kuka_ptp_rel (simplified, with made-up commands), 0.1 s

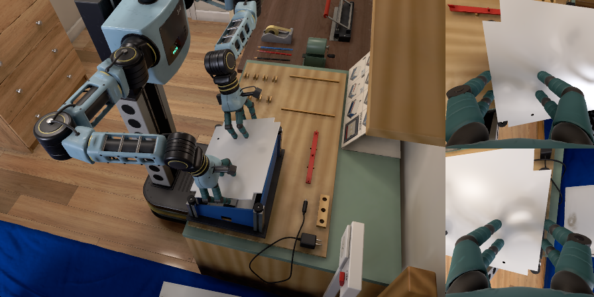R joints 86 108 -85 117 -78 69 -84, 389 -440 981, 32 23 -92, 6 -97 -22, 63, tips 19 -36 131, 19 43 130, -19 43 130, -19 -36 131. L joints 91 -16 -90 80 -109 79 6, 393 -226 980, 32 -22 -92, -8 -98 21, 69, tips 19 35 131, 19 -50 131, -19 -50 131, -19 36 131. Torso joints 692. Base. Camera 587 -896 1793, -23 56 -79, 96 27 -9

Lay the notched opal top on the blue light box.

R: PTP_REL {A1 -0.02, A2 0.03, A3 0.00, A4 -0.02, A5 0.03, A6 -0.02, A7 -0.06}
R: GRIP(47.4)
L: PTP_REL {A1 0.01, A2 -0.05, A3 -0.01, A4 -0.05, A5 0.01, A6 0.00, A7 0.00}
L: GRIP(54.0)
